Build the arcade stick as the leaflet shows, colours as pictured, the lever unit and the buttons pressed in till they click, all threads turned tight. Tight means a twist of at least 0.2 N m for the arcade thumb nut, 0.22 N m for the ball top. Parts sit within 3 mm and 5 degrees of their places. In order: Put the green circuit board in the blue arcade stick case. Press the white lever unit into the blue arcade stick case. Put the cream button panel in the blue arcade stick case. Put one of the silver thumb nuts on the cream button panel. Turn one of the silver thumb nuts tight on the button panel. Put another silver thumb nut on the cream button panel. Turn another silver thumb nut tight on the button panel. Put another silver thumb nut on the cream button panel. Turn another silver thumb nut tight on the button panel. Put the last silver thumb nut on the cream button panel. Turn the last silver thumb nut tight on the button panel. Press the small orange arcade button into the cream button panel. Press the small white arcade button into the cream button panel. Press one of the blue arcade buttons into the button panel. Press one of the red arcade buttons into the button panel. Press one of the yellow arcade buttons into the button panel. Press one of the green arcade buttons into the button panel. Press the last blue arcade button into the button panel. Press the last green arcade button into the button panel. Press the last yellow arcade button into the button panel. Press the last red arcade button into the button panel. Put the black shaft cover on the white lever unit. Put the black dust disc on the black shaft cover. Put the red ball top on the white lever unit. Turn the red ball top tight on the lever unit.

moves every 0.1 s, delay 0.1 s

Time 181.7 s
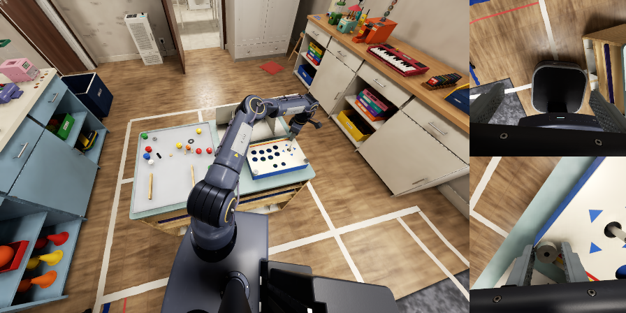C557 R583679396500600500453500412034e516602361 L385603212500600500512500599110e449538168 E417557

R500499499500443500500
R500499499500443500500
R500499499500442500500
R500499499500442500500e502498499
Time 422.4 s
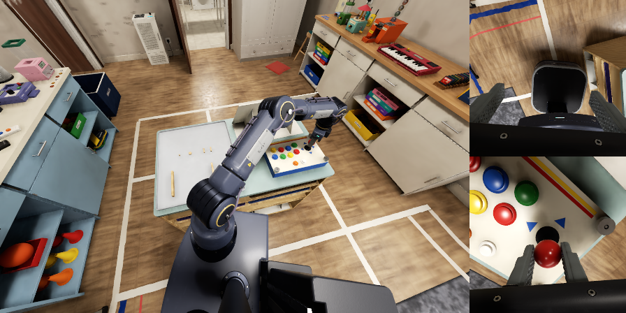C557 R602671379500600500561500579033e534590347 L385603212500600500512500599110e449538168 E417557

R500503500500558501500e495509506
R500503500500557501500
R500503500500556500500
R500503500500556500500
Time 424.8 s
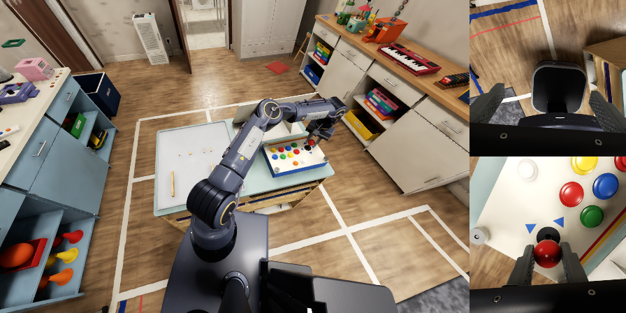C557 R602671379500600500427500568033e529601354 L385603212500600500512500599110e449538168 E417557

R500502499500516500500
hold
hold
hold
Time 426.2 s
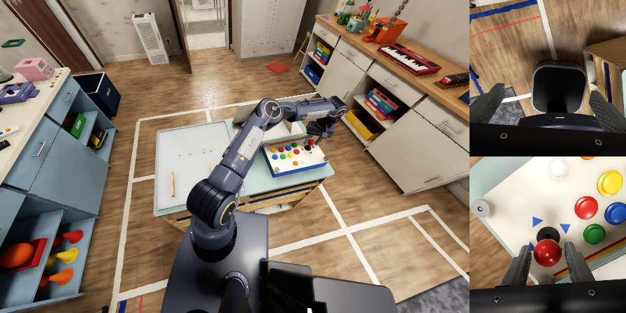C557 R602670379500600500401500514043e529599354 L385603212500600500512500599110e449538168 E417557

R500499500500444500500
R499499499500444500500e501498499
R500499499500445500500
R500499499500444500500
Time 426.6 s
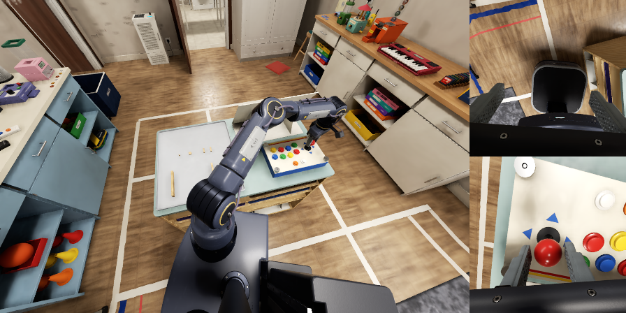C557 R602670379500600500421500439043e530598353 L385603212500600500512500599110e449538168 E417557

R500499499500444500500
R499499499500444500500
R499499500500445500500
R500499499500445500500
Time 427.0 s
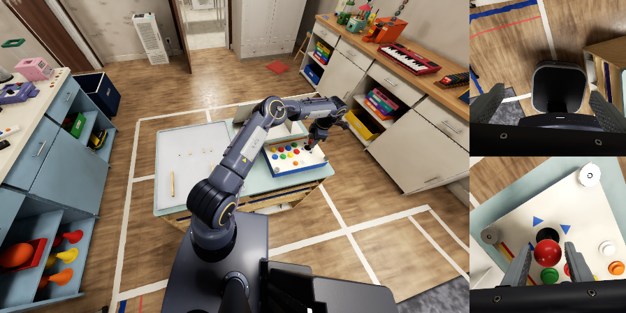C557 R602670379500600500490500401043e530595352 L385603212500600500512500599110e449538168 E417557

R500499499500444500500e502499499
R500499499500444500500
R499500500500444500500
R500499499500444500500
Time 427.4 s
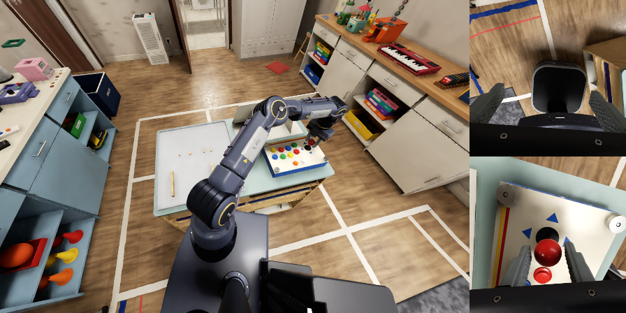C557 R602670379500600500563500423043e531594351 L385603212500600500512500599110e449538168 E417557

R500499499500444500500
R500499499500445499500
R500499499500445499500
R500499499500445500500
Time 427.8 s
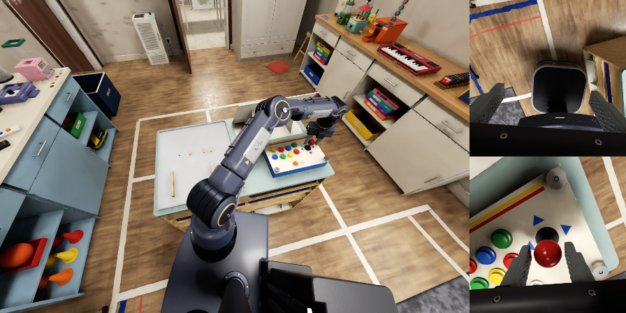C557 R602670379500600500600500493043e532592349 L385603212500600500512500599110e449538168 E417557

R500499499500444500500
R500499499500444500500e502498498
R499499499500444500500
R499499500500443500500
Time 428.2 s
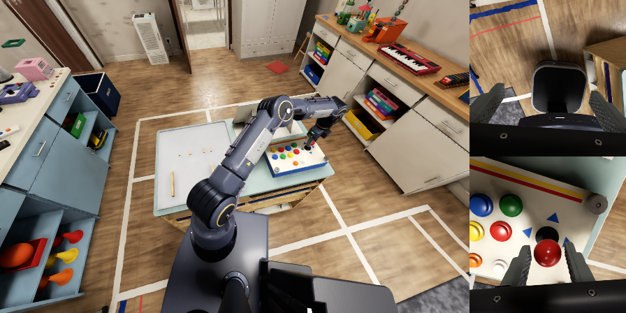C557 R602670379500600500576500566043e533590348 L385603212500600500512500599110e449538168 E417557

R500499499500444500500
R500499499500448500500
R500499499500465500500
R500499499501484500500
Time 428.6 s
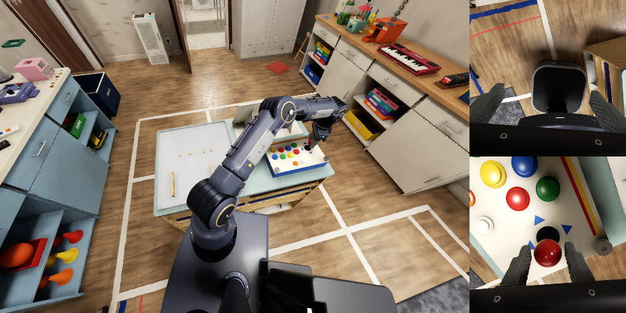C557 R602670379500600500507500600043e535589346 L385603212500600500512500599110e449538168 E417557

R500499499
hold
hold
R500500499500500500460
R500501499500500500460
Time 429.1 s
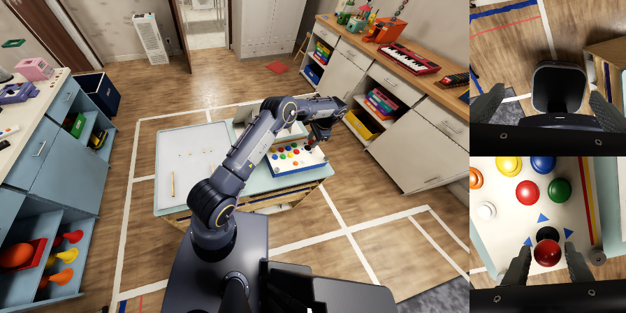C557 R602670379500600500493500600043e535589345 L385603212500600500512500599110e449538168 E417557

R500502499500500500460
hold
R499501499500500500490
R499502499500500500490
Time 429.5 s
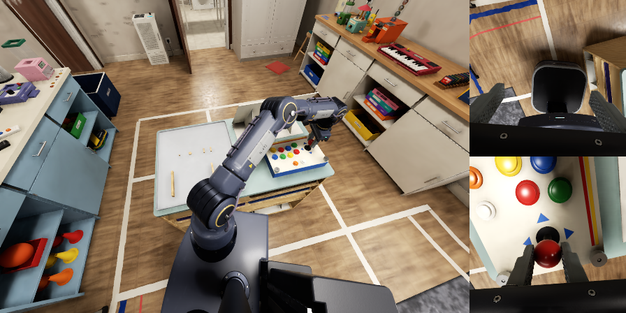C557 R602671379500600500492500600033e535589346 L385603212500600500512500599110e449538168 E417557

R499503499500500500490
R499503499500502500500
R499503499500508500500
R499503499500518500500
R499503499500533500500
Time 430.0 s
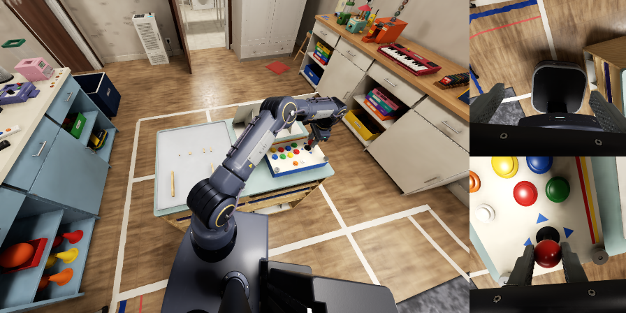C557 R602671379500600500500500600033e535589346 L385603212500600500512500599110e449538168 E417557

R499503499500547500500
R499503499500555500500
R499503500500557500500e496508507
R499503500500557500500
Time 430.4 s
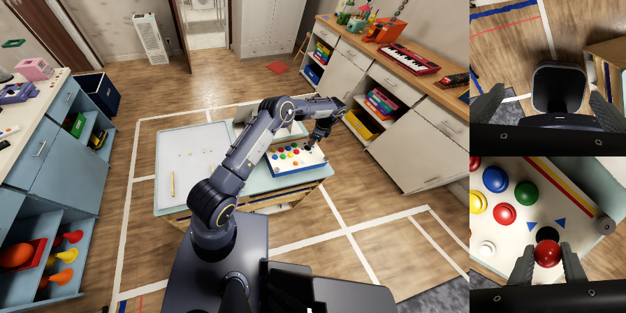C557 R602671379500600500561500579033e534590347 L385603212500600500512500599110e449538168 E417557

R499503500500556500500
R500503500501556500500
R500503500501557500500
R500503500500557500500
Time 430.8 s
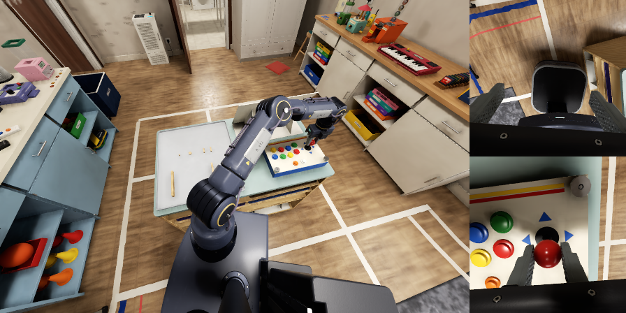C557 R602671379500600500599500511033e533592349 L385603212500600500512500599110e449538168 E417557

R500503500500557501500
R500503500500556500500e497509506
R500503500500556500500
R500503500500557500500
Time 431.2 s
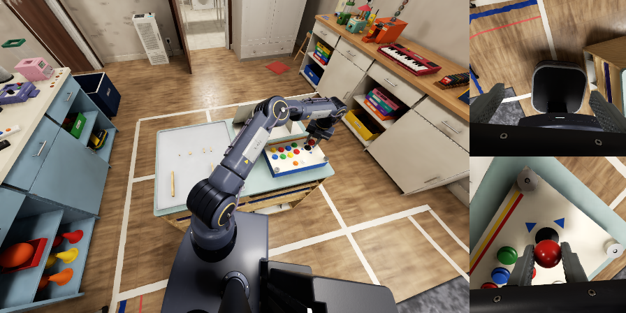C557 R602671379500600500577500436032e532594351 L385603212500600500512500599110e449538168 E417557

R500503500500556500500
R500503500501557500500
R500503500501556500500
R500503499500556500500
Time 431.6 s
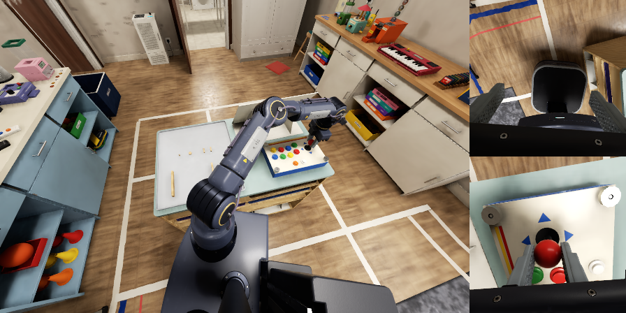C557 R602671379500600500508500400032e531596352 L385603212500600500512500599110e449538168 E417557

R500503499500557500500
R500503499501556500500e496508505
R500502499501557500500
R500502499500558500500
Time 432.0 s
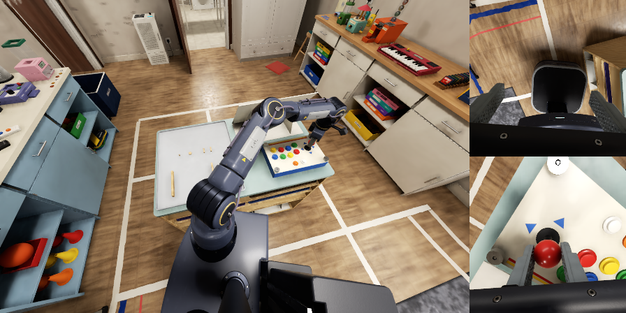C557 R602671379500600500435500424032e530598353 L385603212500600500512500599110e449538168 E417557

R500502499500557500500
R500502499500556500500
R500502499500557500500
R500502499500557500500
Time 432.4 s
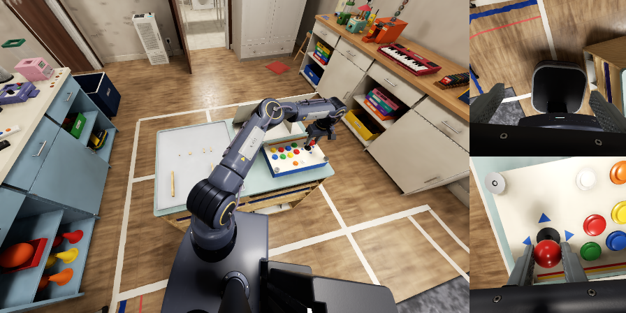C557 R602671379500600500400500494032e529599354 L385603212500600500512500599110e449538168 E417557

R500502499500557500500
R500502499500558500500e498508503
R500502499500554500510
R500502499500535500500
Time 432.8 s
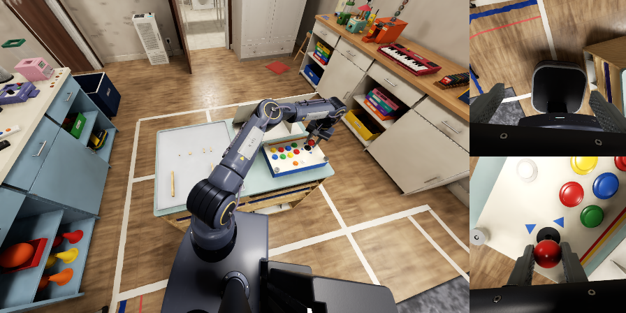C557 R602671379500600500427500568032e529601354 L385603212500600500512500599110e449538168 E417557

R499502499500516500500
hold
hold
R500499499501500500500
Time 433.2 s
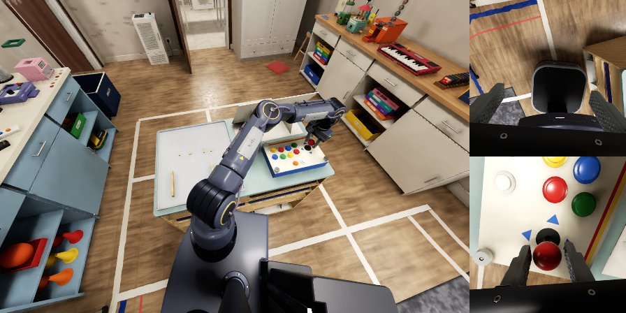C557 R602672379500600500444500583042e528602355 L385603212500600500512500599110e449538168 E417557

hold
hold
hold
R500496499500492500500
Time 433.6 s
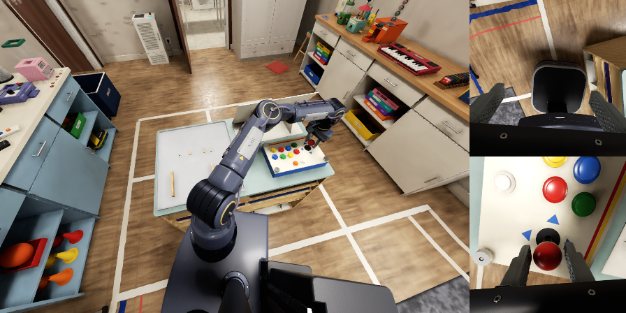C557 R602672379500600500444500583042e528602355 L385603212500600500512500599110e449538168 E417557

R500493499500482500500
R500494499500467500500
R500497499500454500500
R500499500500448500500
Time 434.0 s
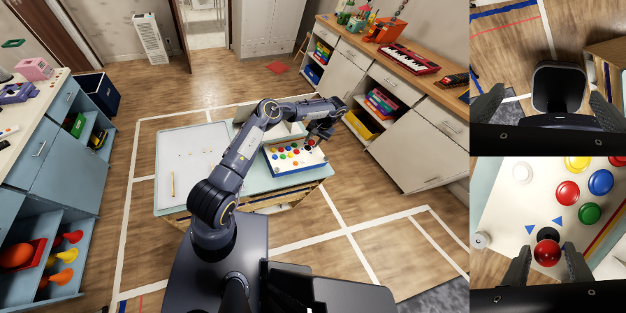C557 R602670379500600500419500559042e529600354 L385603212500600500512500599110e449538168 E417557

R500499500500446500500e501499499
R500500499500445500500
R499500499500446500500
R500499499500446500500
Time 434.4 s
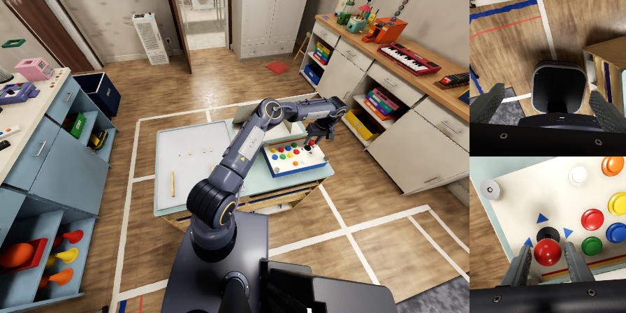C557 R602671379500600500401500486042e529600354 L385603212500600500512500599110e449538168 E417557

R500498499500446500500
R500499499500446500500
R500500499500446500500e500498498
R500500499501445500500
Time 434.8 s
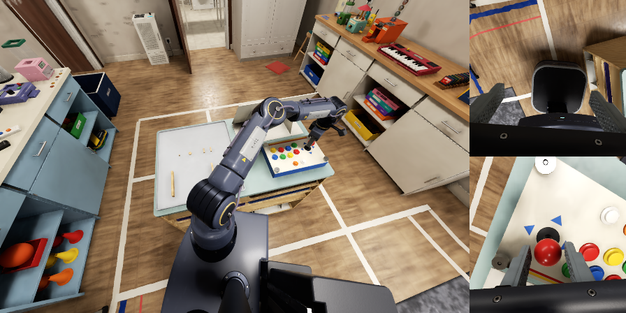C557 R602670379500600500439500421042e530597353 L385603212500600500512500599110e449538168 E417557

R500499499500445500500
R500498499500446500500
R499499500500445500500
R499499499500445500500e500497499
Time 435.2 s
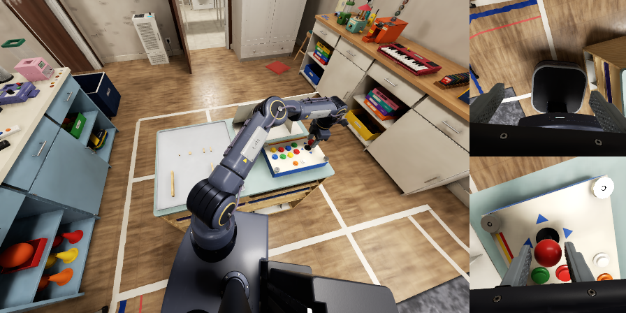C557 R602670379500600500513500401042e531596352 L385603212500600500512500599110e449538168 E417557

R500499499500446500500
R500500499500445500500
R500499499500446500500
R499499499500446500500
